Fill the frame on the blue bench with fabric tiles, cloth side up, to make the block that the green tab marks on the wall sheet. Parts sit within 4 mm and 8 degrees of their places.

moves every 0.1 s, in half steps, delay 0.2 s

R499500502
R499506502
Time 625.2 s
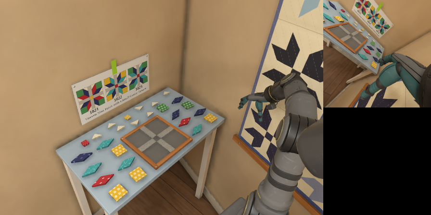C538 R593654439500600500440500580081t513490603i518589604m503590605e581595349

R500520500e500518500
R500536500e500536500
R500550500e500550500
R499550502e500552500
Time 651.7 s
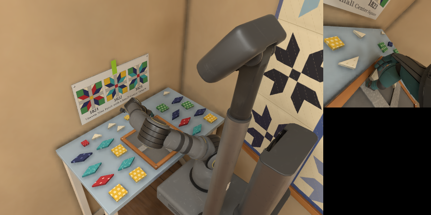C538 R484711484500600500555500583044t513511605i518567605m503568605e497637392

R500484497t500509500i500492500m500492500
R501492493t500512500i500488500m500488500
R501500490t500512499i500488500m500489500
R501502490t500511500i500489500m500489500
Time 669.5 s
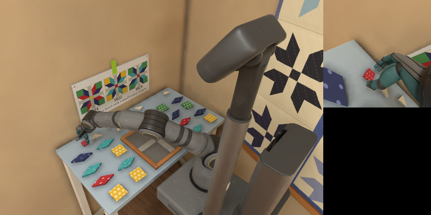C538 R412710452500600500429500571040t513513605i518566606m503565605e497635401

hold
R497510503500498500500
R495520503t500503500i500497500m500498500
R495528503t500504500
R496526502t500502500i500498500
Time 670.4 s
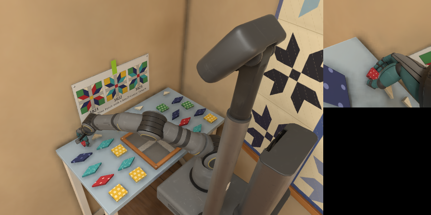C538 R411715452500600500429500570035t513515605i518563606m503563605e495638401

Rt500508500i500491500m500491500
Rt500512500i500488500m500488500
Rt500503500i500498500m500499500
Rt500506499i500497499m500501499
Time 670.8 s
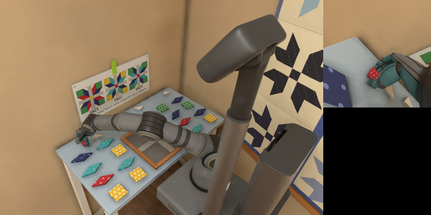C538 R411715452500600500429500570030t513518605i518560606m503560605e495638401

Rt501509497i500496498m500500498
hold
Rt501510498i500492498m500495499
hold
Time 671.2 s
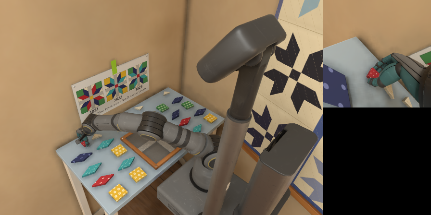C538 R411715452500600500429500570026t513520605i518558606m503559605e495638401

Ri499492498
hold
hold
R502486501
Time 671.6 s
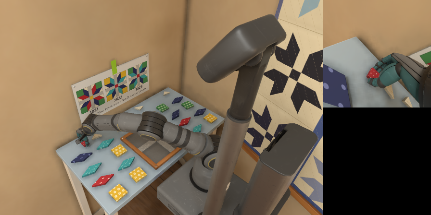C538 R411715452500600500429500570025t513520605i518557605m503558605e495638401

R504474501
R519454503500508500500e514478481
R537446506500518500500
R559456506500530500500
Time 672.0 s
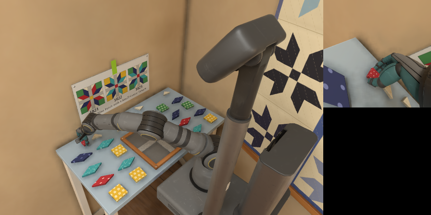C538 R411713452500600500429500570025t513520605i517557605m503558605e496637401

R574476509500540500500
R584492510500544500500
R586498511500546500500
R586500511501546498500
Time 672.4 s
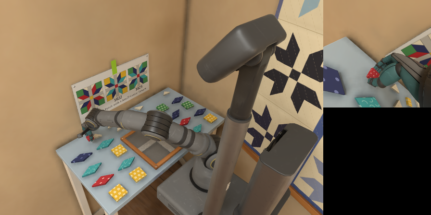C538 R420705453500600500441500580025t513520605i517557605m503557605e500632394

R586500511500546497500
R587500510500546497500
R587500510498546499500
R587500510501546498500
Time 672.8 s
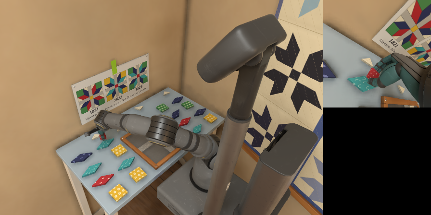C538 R435705455500600500465500594025t513520605i517557605m503557605e504629386

R586500511501546498500
R586500511501546498500
R586500511500546500500
R587500510498546499500
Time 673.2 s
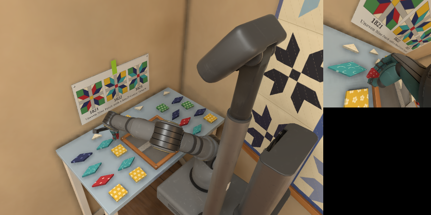C538 R450705456500600500493500600025t513520605i517557605m503557605e507629379

R587500510500546497500
R586500511500546497500
R586500511501546498500
R586500511500544500500
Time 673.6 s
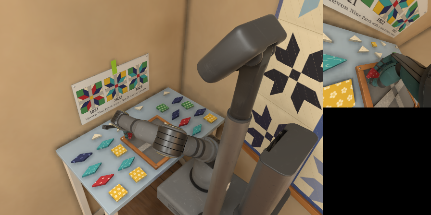C538 R466705457500600500521500598025t513520605i517557605m503557605e509629375

R586500511500544500500
R583500511498544499500
R581500510500544497500
R572502509500538497500
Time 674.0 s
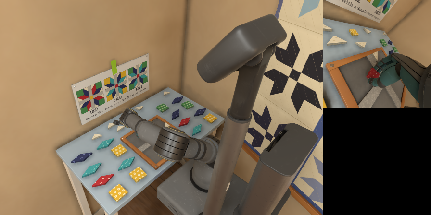C538 R481705459499600500548500588025t513520605i517557605m503557605e510629373

R560506507501532498500
R543510506500522500500
R527512505500514500500
R513510503
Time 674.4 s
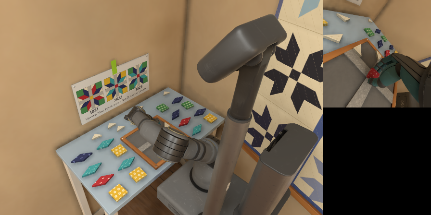C538 R494706460500600500568500574025t513520605i517557605m503557605e510630373

hold
hold
hold
hold
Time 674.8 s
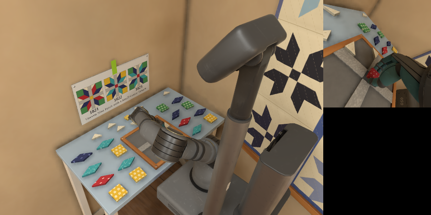C538 R498707461500600500572500569025t513520605i517557605m503557605e509631373

hold
R500500503
R502504504
R502508504498498499500
R502508504
R500508503
R500508503
